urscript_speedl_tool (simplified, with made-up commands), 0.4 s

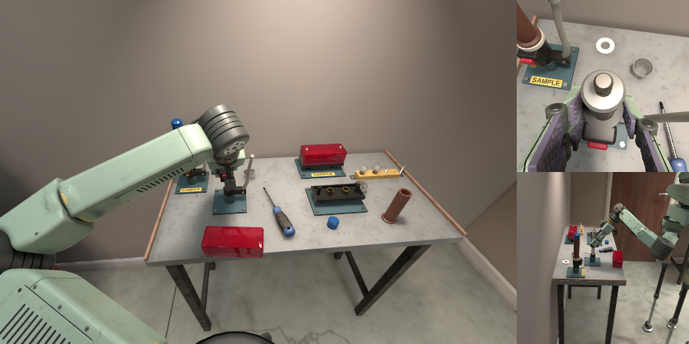R -93 379 468, -14 80 58, 97 0 23, 40. Base. Camera 1345, 0 65 76, 100 0 0

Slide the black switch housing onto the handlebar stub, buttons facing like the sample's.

speedl(in_tool([-0.069, 0.000, 0.093, 0.00, 0.00, 0.00]), a=5)
rq_move(179)
set_base([0.000, 0.000, 0.000])
